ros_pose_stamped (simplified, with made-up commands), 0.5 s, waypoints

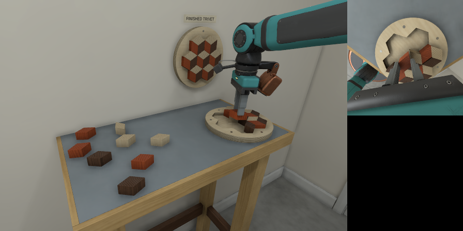R 472 59 70, 0 0 -100, 96 -27 0, 29. Camera -51 461 342, 85 -28 -44, -30 -95 2
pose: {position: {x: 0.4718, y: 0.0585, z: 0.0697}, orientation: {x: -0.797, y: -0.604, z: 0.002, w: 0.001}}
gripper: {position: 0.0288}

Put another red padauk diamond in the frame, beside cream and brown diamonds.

pose: {position: {x: 0.4729, y: 0.0568, z: 0.0499}, orientation: {x: -0.797, y: -0.604, z: 0.002, w: 0.001}}
gripper: {position: 0.0229}
